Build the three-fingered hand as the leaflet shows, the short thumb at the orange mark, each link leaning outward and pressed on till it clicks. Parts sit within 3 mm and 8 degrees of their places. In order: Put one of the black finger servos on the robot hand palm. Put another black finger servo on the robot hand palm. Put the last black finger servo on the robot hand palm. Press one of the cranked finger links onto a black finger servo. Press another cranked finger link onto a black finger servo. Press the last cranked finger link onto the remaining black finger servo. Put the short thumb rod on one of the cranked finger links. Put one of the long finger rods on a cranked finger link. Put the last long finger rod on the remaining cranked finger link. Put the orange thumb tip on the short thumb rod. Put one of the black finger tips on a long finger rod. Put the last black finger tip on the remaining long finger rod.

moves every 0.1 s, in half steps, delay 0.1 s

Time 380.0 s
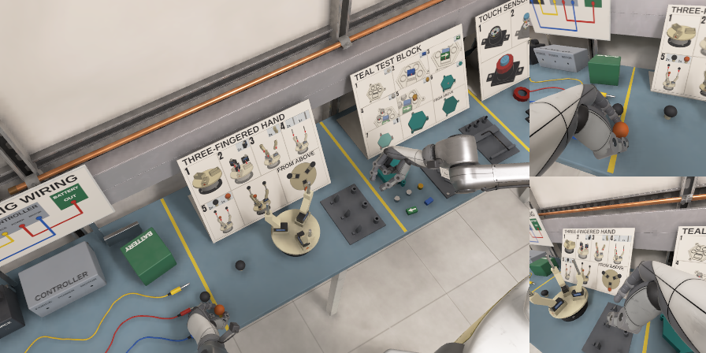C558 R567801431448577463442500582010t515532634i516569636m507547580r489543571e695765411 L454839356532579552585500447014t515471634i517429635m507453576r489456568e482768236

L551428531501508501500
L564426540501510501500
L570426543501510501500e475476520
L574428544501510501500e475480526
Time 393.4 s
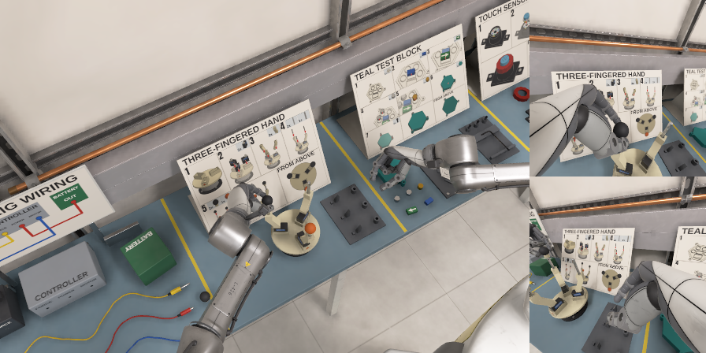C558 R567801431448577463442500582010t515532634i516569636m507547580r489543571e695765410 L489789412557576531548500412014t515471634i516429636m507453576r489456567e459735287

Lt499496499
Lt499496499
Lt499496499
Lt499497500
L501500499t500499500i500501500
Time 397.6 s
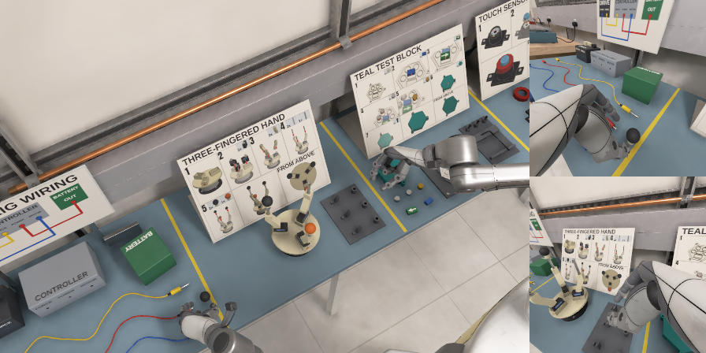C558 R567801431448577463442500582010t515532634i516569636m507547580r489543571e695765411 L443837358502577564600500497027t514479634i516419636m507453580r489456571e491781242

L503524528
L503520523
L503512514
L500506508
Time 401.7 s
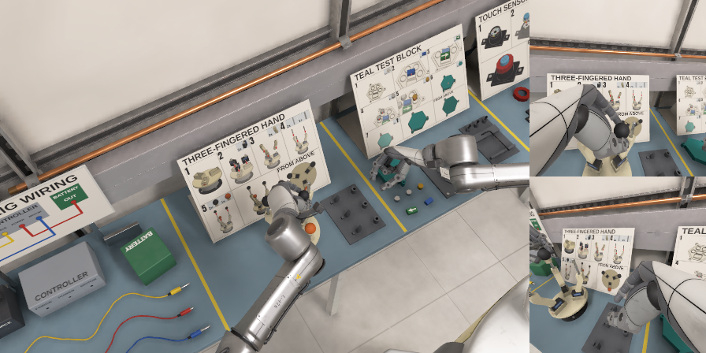C558 R567801432448577463442500582010t515532634i516569636m507547580r489543571e695765411 L515783417549577540556507418014t515471634i516430636m507453576r489455567e468757294

L521488565503518500500
L505502549503514500500
L496512530
L494516511500502500500
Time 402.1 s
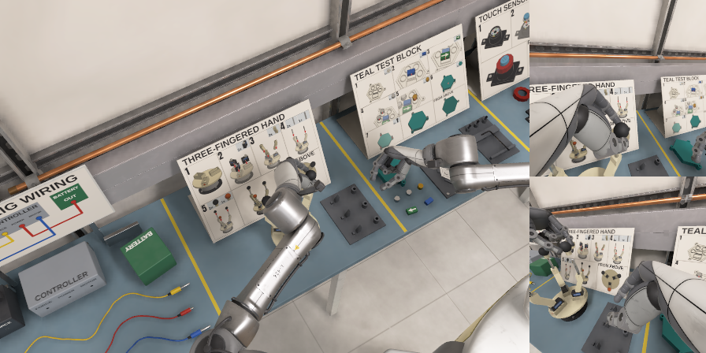C558 R567801432448577463442500582010t515532634i516569636m507547580r489543571e695765411 L518783427553577536548508413014t515471634i516429636m507453576r489455567e469754303

L497512500
Le500496503
L500500497
hold
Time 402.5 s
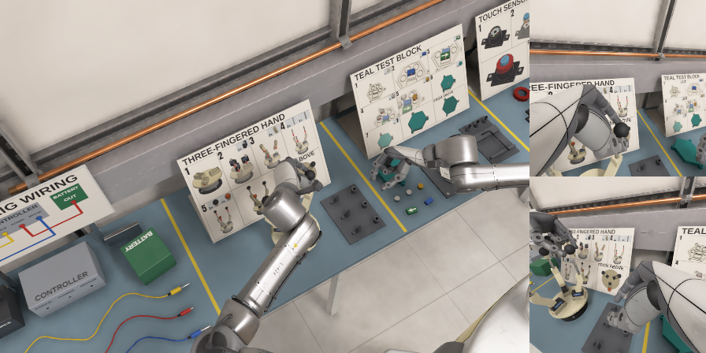C558 R567801431448577463442500582010t515532634i516569636m507547580r489543571e695765410 L518785428553577536548508412014t515471634i516429636m507453576r489455567e470754305

hold
Lt500498500i501503499
hold
L499498496
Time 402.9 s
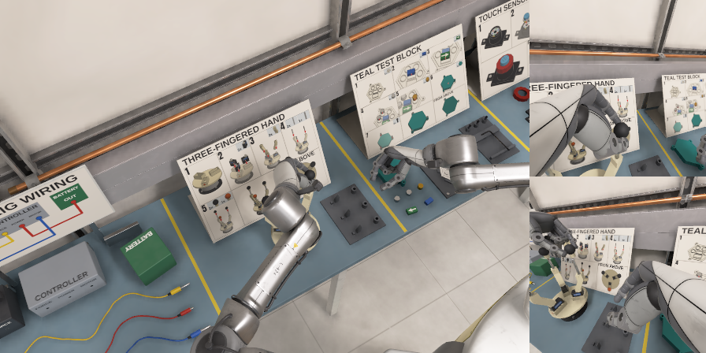C558 R567801432448577463442500582010t515532634i516569636m507547580r489543571e695765410 L518785428553577536548508412014t515472634i516430635m507453576r489455567e470754305

hold
hold
hold
L499500496491500494500
L497502497483500492500
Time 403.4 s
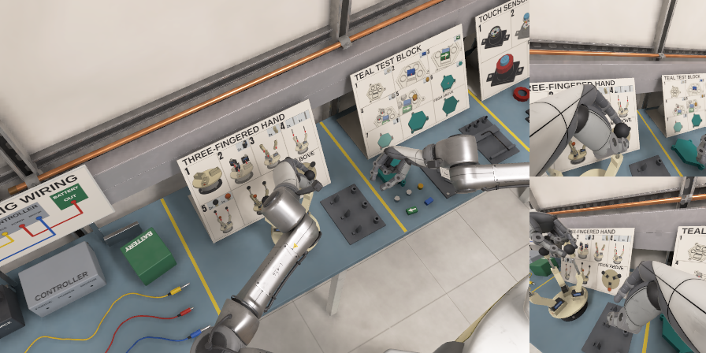C558 R567801432448577463442500582010t515532634i516569636m507547580r489543571e695765410 L517785428553577536548508412014t515472634i517430635m507453576r489455567e470754304

L499502499484500493500
hold
hold
hold
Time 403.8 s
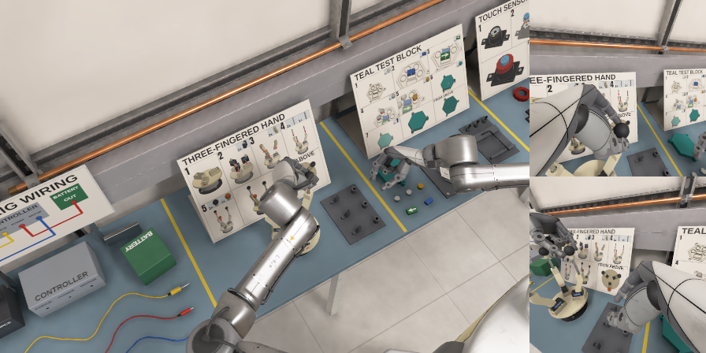C558 R567801432448577463442500582010t515532634i516569636m507547580r489543571e695765410 L517786428557577529548498412014t515472634i517430635m507453576r489455567e468749307

L499502496501500501500
L500504497
L500504497501500501500
L500504497
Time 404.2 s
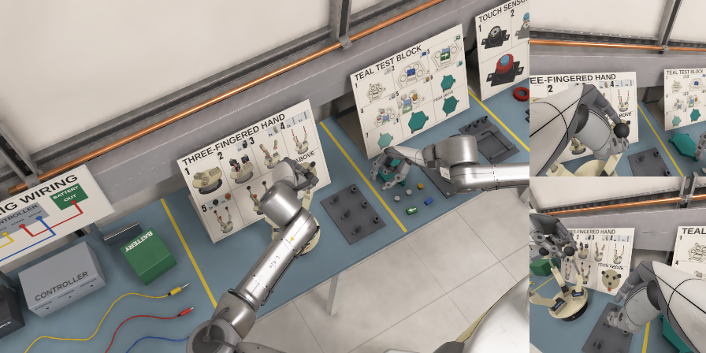C558 R567801431448577463442500582010t515532634i516569636m507547580r489543571e695765410 L517786428556578529548498412014t515472634i517430635m507453576r489455567e469750307

L500504497
L500504497
L500504497
L500506497
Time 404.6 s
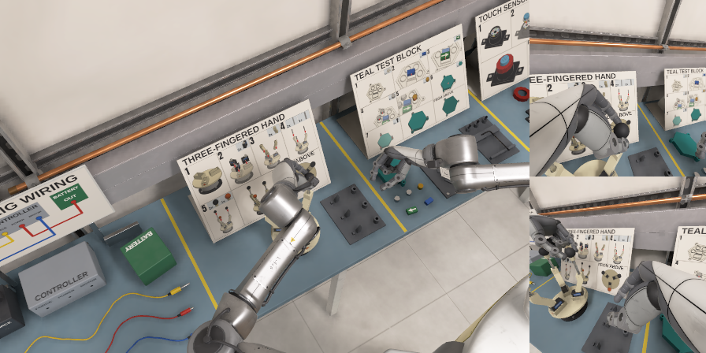C558 R567801432448577463442500582010t515532634i516569636m507547580r489543571e695765410 L517787428556578529548499412014t515472634i517430635m507453576r489455567e469751307

L500506497
L500506497
hold
hold
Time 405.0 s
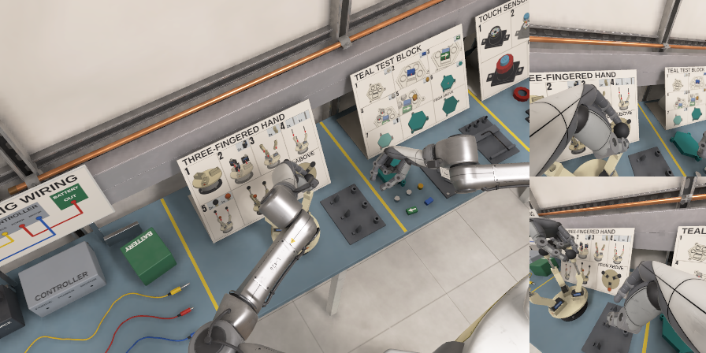C558 R567801432448577463442500582010t515532634i516569636m507547580r489543571e695765410 L517789428556578529548499412014t515472634i517430635m507453576r489455567e469752306

hold
L501500496t500498500i500501500
Lt500499500i500501500
Lt500501500i500499500
L500496497
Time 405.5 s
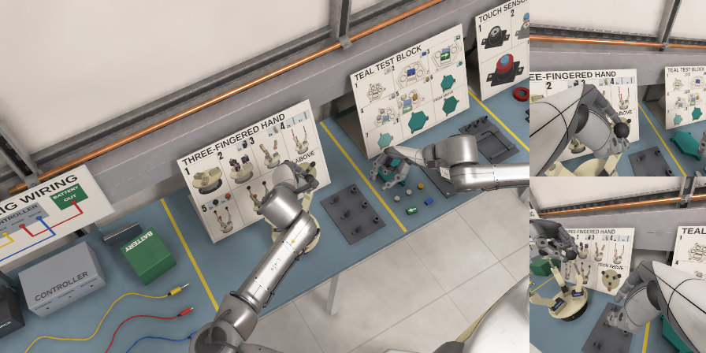C558 R567801432448577463442500582010t515532634i516569636m507547580r489543571e695765410 L517789428556578529548499412015t515472635i517429635m507453576r489455567e469752306

Lt500501500i500499500
L500494497t500501500i500498500
L496492496t499505500i500495500
L490486493t499507500i500491500m500500502r500501502
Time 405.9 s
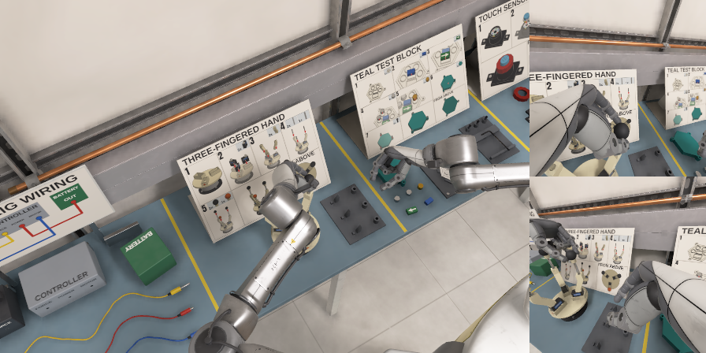C558 R567801432448577463442500582010t515532634i516569636m507547580r489543571e695765410 L517789428556578529548499412017t515474635i517427635m507453576r489455567e469752306

L480478486t499509499i500489500r500501503
L470468482t499509499i500489500m499500503
L454458478m499500503r500500502
L440454478i499496500e469438475
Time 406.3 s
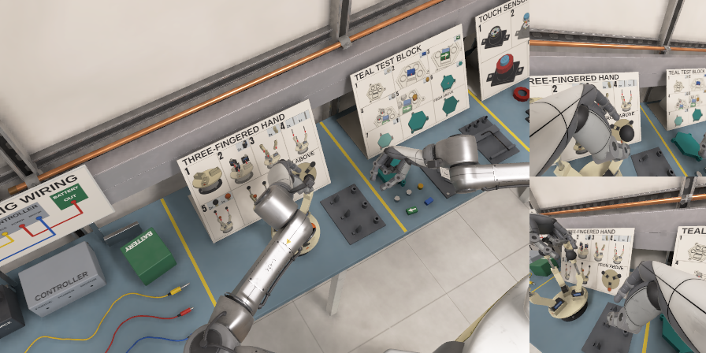C558 R567801432448577463442500582010t515532634i516569636m507547580r489543571e695765410 L513785426556578529548499412032t513483634i517416635m507453578r489457570e467748304

L423464484e471436478
L415478492
L415490501
L419496505
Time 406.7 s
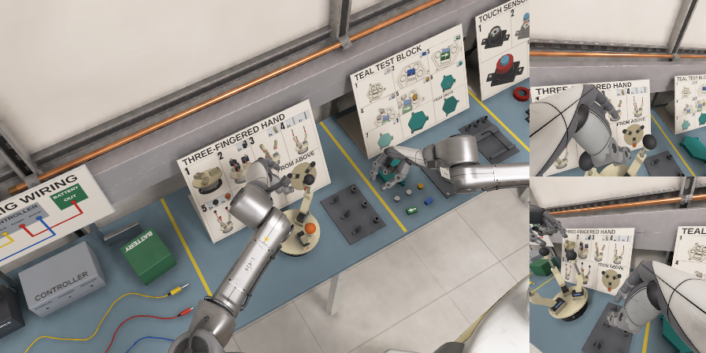C558 R567801431448577463442500582010t515532634i516569636m507547580r489543571e695765410 L497778423556578529548499412037t513486634i516412635m506453580r489456571e461735298

L431498505
L442496502
L456496499
L467496499
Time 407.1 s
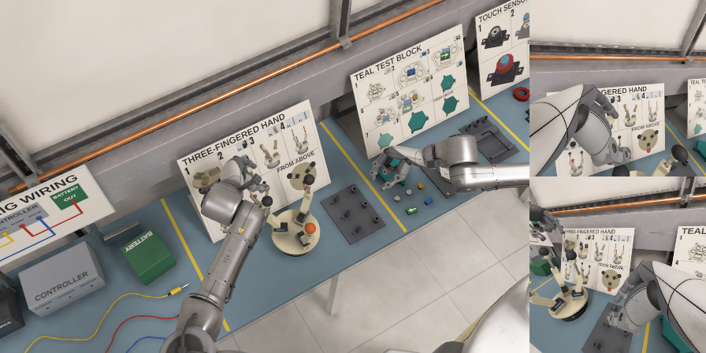C558 R567801432448577463442500582010t515532634i516569636m507547580r489543571e695765410 L484778425556577529548499412037t513486634i516412635m506453580r489456571e460731298

L482498499
hold
hold
L503496497
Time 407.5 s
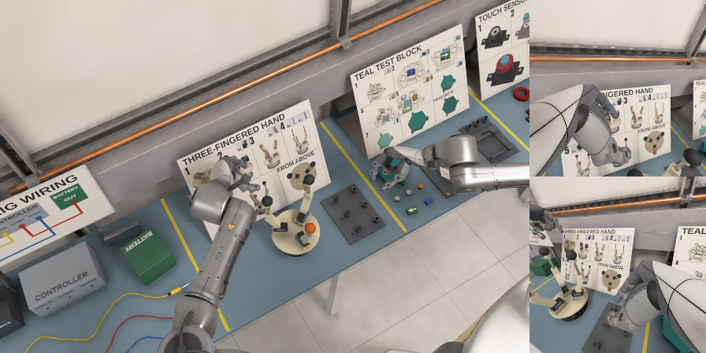C558 R567801431448577463442500582010t515532634i516569636m507547580r489543571e695765410 L479778425556578529548499412037t513486634i516412635m506453580r489456571e459729298

hold
hold
hold
hold
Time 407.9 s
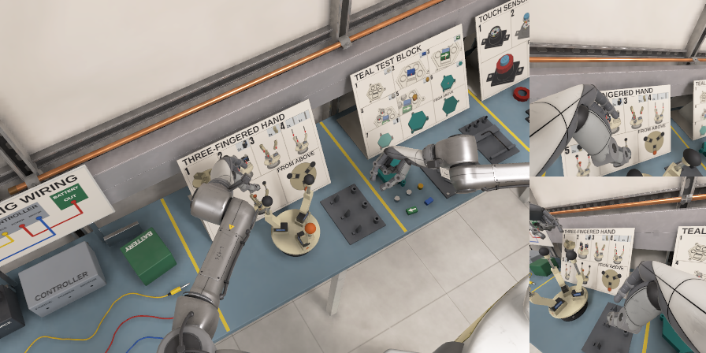C558 R567801431448577463442500582010t515532634i516569636m507547580r489543571e695765410 L480778425556578529548499412037t513486634i516412635m506453580r489456571e459729298

hold
hold
hold
hold
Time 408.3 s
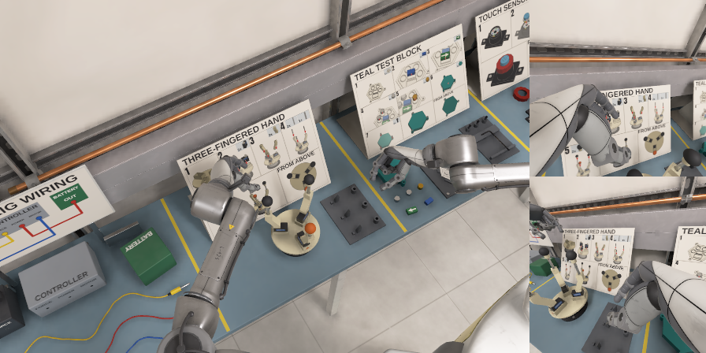C558 R567801431448577463442500582010t515532634i516569636m507547580r489543571e695765410 L480778425556578529548499412037t513486634i516412635m506453580r489456571e459729298

hold
hold
hold
hold
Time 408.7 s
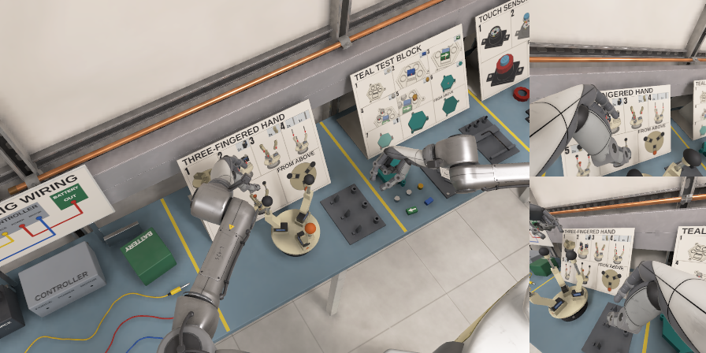C558 R567801431448577463442500582010t515532634i516569636m507547580r489543571e695765410 L480778425556578529548499412037t513486634i516412635m506453580r489456571e459729298

done
